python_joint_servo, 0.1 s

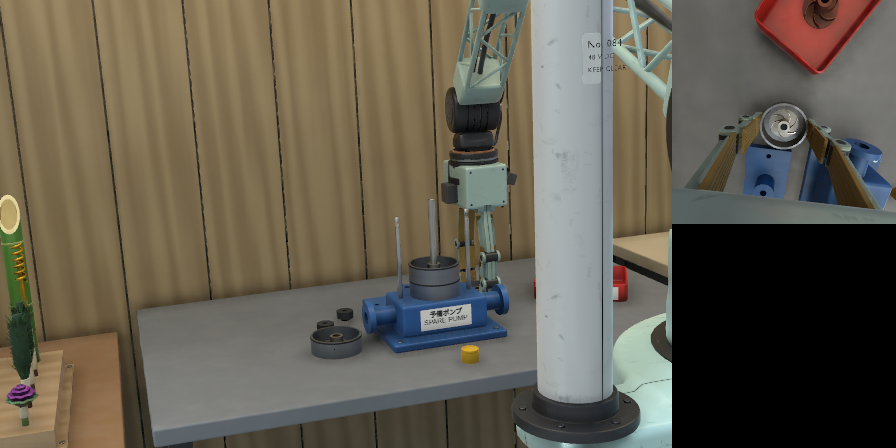R joints 8 65 70 0 46 -98, 995 -132 29, 0 0 -100, -100 0 0, 85. Torso joints 164. Camera -583 512 536, 95 -23 -21, -24 -97 -6
arm.servo_j([0.137, 1.136, 1.214, 0.001, 0.795, -1.711])
arm.gripper.move(0.085)
torso.move(0.164)

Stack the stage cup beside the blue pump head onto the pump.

arm.servo_j([0.137, 1.124, 1.219, 0.001, 0.800, -1.711])
arm.gripper.move(0.075)
